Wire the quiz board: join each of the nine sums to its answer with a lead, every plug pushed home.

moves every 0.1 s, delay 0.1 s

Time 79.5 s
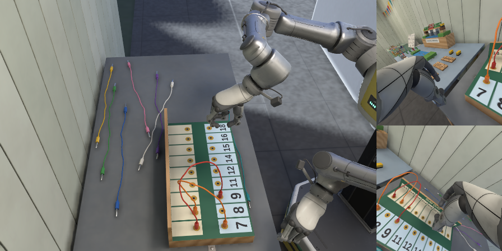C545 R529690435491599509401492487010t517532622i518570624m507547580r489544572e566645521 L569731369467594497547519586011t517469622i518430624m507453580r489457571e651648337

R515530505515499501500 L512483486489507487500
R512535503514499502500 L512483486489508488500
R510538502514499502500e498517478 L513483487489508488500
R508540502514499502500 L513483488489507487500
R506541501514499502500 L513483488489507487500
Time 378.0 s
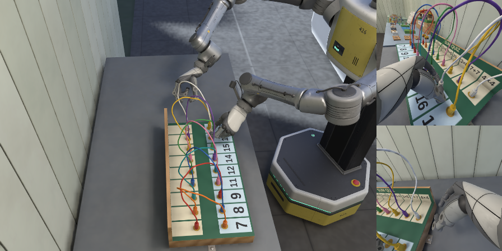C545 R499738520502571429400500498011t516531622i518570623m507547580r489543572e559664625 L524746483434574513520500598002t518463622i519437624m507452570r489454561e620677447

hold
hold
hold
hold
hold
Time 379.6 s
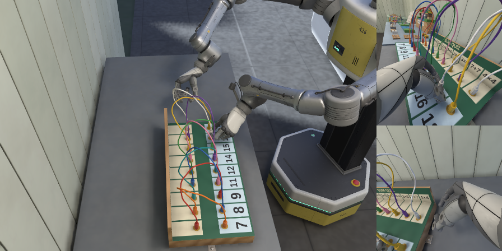C545 R499738520502571429400500498011t516531622i518570623m507547580r489543572e559664625 L524748483434574514520500598001t518462621i520438624m507451568r489453560e620679447

Lt502479491i503519489
Lt503479491
Lt503479490
Lt502484493i502515492
L501501499t500494498i500505498
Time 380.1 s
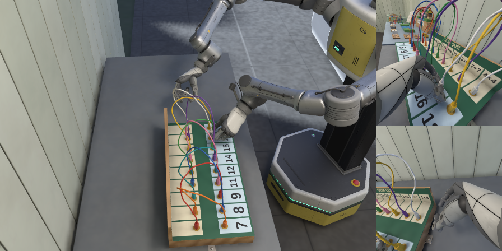C545 R499738520502571429400500498011t516531622i518570623m507547580r489543572e559664625 L524749483434574514520500598001t518462622i519439624m507451568r489453560e620679447

L501501500499500500500t500501500i501500500
L501500500i501499500
Lt500501500i500499500
Lt500501500
Lt499503500i499497500
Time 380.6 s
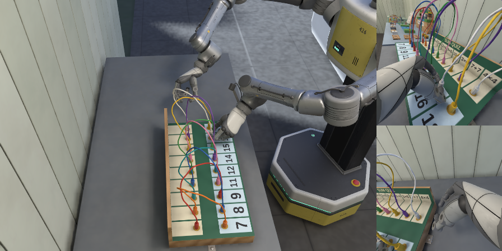C545 R499738520502571429400500498011t516531622i518570623m507547580r489543572e559664625 L524749483435574513520501598004t517464622i519437624m507451568r489453560e620679448

Lt499504500i499496500
Li500496500
Lt500501500i500496500m500501505r500502505
Lt500499500m499501506
L501496500501500503500i499497499m499500506r500501506
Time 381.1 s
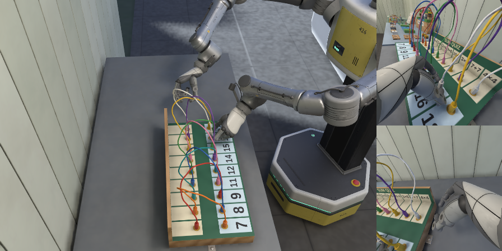C545 R499738520502571429400500498011t516531622i518570623m507547580r489543572e559664625 L524749483435574513520501598009t517468622i519432624m507452572r489455564e620679448

L500494501502499505500m499500506r500501506
L500495501501499504500m500501506r500501505
Li499499500m500500502r500501504
Lm500500502
Li500501501m500500502
Lt500499500
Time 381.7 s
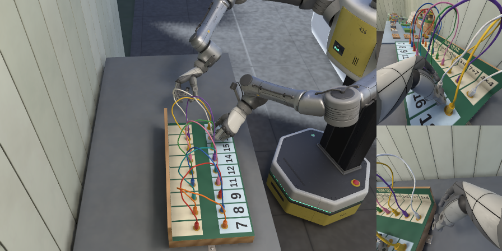C545 R499738520502571429400500498011t516531622i518570623m507547580r489543572e559664625 L523747484431571513519500598009t517467622i518429623m507453579r489456571e620679447

Lt501496500i501504500
Li501506500
Lt501496501
Lt500496500i500505500
Lt500499500i500506500
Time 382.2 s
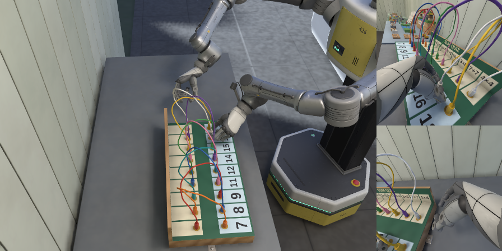C545 R499738520502571429400500498011t516531622i518570623m507547580r489543572e559664625 L523747484431571513519500598002t517463623i519435624m507453580r489456571e620679447

Lt501493497i501508496
Lt502478490i504521487m500500497r500500497
Lt505465481i508531476
Lt505462478i508533473m500500496r500500497
L502499499t505462478m500500497r500500497
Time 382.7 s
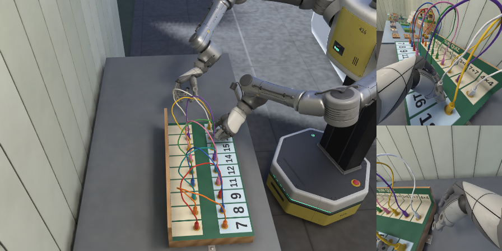C545 R499738520502571429400500498011t516531622i518570623m507547580r489543572e559664625 L523747484431571514519500598000t518461622i519437623m507453577r489456568e620679447

L501502499t505462477m500500497r500500497
L501505499t505463477i508534473m500500497r500500497
L501508498t505463477m500500497r500499497
L501510498t505464478m500500497r500499497
L501512498t505464478m500500497r500499497
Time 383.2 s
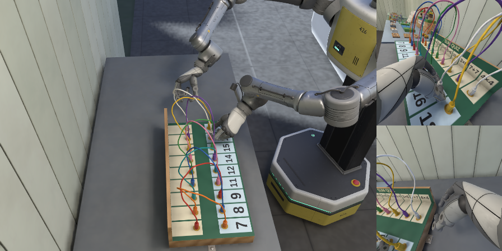C545 R499738520502571429400500498011t516531622i518570623m507547580r489543572e559664625 L523749484431571514519500598000t518460622i519436623m507453572r489455564e620681448

L500513498t505464478m500500497r500499497
L500513498t505464478m500499497
L501515498t505463478r500499499
Lt505464479r500499499
Lt505464479m500499499
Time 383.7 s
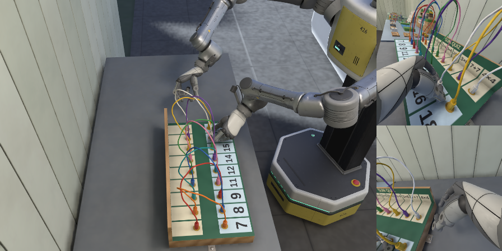C545 R500738520502571429400500498011t516531622i518570623m507547580r489543572e559665625 L523751484430570514519500598000t518460621i519436622m507452568r489454560e620682448

Lt505464479i508535475
Lt505464479
Lt505464479
L501514498t505464479
L501515498t505464479
L501516498t505464479
Lt505464479
L501515497t505464479
